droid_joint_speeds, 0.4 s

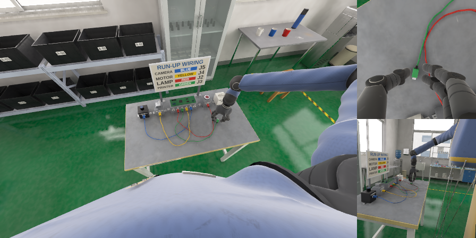R joints 81 58 -114 111 -62 -15 72, 602 -380 57, 0 0 -100, 37 93 0, 26, tips 0 -25 176, 15 23 178, -15 24 178. Torso joints 879. Camera 125 -15 880, 53 -4 -85, -9 -100 0

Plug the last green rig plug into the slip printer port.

[-0.04, -0.01, 0.00, -0.06, 0.04, 0.01, -0.05, 0.83, 0.000, 0.000, 0.000, 0.000, 0.000, 0.000, 0.000, 0.000, 0.000, 0.000]
